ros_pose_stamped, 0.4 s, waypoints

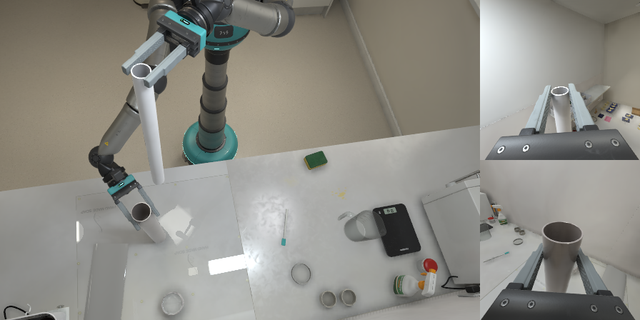R 658 -328 402, 84 45 -30, 47 -88 -1, 56. L 533 -249 934, 73 -68 9, -68 -73 -2, 33. Camera 883 -201 1392, -35 18 -92, 19 98 11
right_pose: {position: {x: 0.6581, y: -0.3280, z: 0.4022}, orientation: {x: -0.784, y: -0.195, z: -0.571, w: 0.147}}
right_gripper: {position: 0.0558}
left_pose: {position: {x: 0.5331, y: -0.2490, z: 0.9336}, orientation: {x: 0.626, y: -0.251, z: 0.689, w: 0.264}}
left_gripper: {position: 0.0331}

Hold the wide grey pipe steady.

right_pose: {position: {x: 0.6582, y: -0.3281, z: 0.4102}, orientation: {x: -0.783, y: -0.196, z: -0.571, w: 0.147}}
right_gripper: {position: 0.0458}
left_pose: {position: {x: 0.5330, y: -0.2487, z: 0.9341}, orientation: {x: 0.626, y: -0.251, z: 0.690, w: 0.264}}
left_gripper: {position: 0.0000}
